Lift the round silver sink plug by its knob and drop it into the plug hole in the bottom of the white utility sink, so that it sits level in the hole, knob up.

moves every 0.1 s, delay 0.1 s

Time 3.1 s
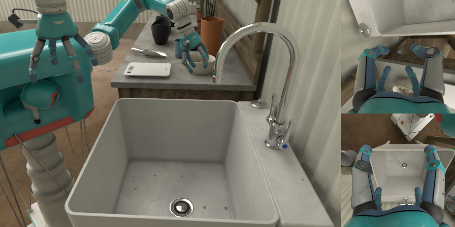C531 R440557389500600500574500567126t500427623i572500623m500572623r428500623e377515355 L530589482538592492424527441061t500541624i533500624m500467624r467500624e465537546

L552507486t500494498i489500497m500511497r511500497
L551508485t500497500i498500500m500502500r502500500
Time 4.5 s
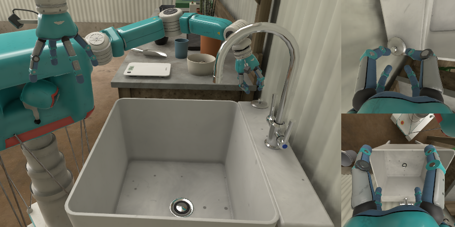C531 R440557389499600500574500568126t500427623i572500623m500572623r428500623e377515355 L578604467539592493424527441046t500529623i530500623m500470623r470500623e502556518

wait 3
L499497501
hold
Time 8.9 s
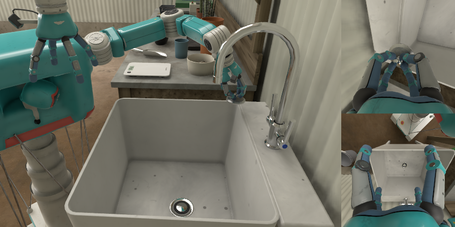C531 R440557389499600500574500568126t500427623i572500623m500572623r428500623e377515355 L556605450540592503440528425017t500515623i516500623m500485623r485500623e503556515

L462519472499483500500
L464523474500483500500
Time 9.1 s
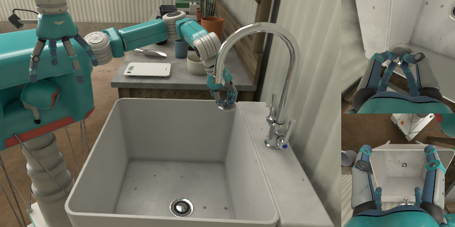C531 R440557389499600500574500568126t500427623i572500623m500572623r428500623e377515355 L547609444539592507450527418017t500515623i516500623m500485623r485500623e505557511

L466527475500482500500
L469529476500482500500
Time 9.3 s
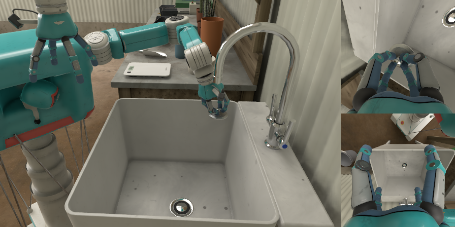C531 R440557389499600500574500568126t500427623i572500623m500572623r428500623e377515355 L539614438538592512461528412017t500515623i516500623m500485623r485500623e508560505

L472531477500483501500
L473534478499483501500
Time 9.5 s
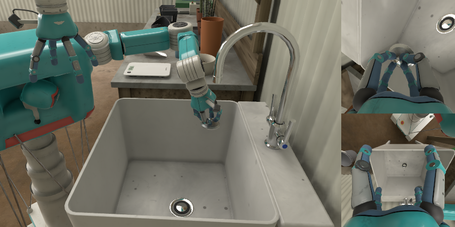C531 R440557389499600500574500568126t500427623i572500623m500572623r428500623e377515355 L533621433536592517473528408017t500515623i516500623m500485623r485500623e510564498

L475535479499482500500
L476537479500482500500
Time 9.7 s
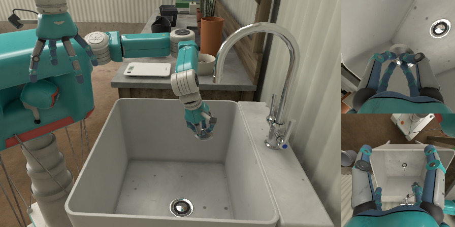C531 R440557389499600500574500568126t500427623i572500623m500572623r428500623e377515355 L527629428533592521485527405017t500515623i516500623m500485623r485500623e512569490

L477539479500483500500
L478541480500483500500
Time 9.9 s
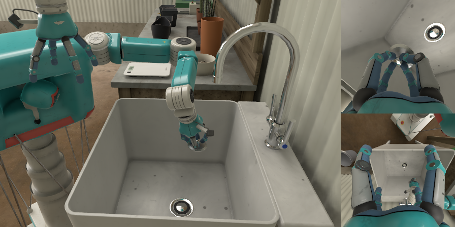C531 R440557389499600500574500568126t500427623i572500623m500572623r428500623e377515355 L522638424529592526498528404017t500515623i516500623m500485623r485500623e512575483

L480543481499484500500
L483541484499486499500
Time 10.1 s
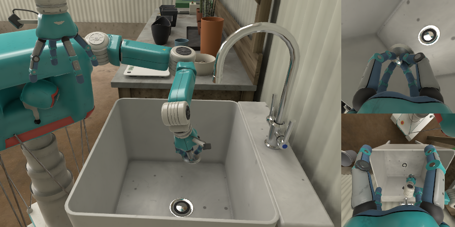C531 R440557389499600500574500568126t500427623i572500623m500572623r428500623e377515355 L517647419526592530510528405017t500515623i516500623m500485623r485500623e511582476

L485538486500488500500
L488533488500490500500
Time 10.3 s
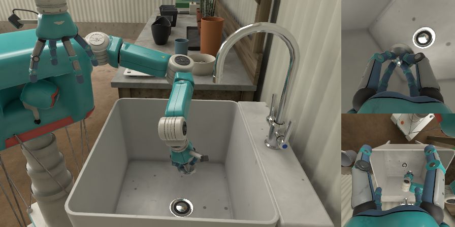C531 R440557389499600500574500568126t500427623i572500623m500572623r428500623e377515355 L514656416523592532520527406017t500515623i516500623m500485623r485500623e509588470

L490530491500492500500
L492524494499494500500
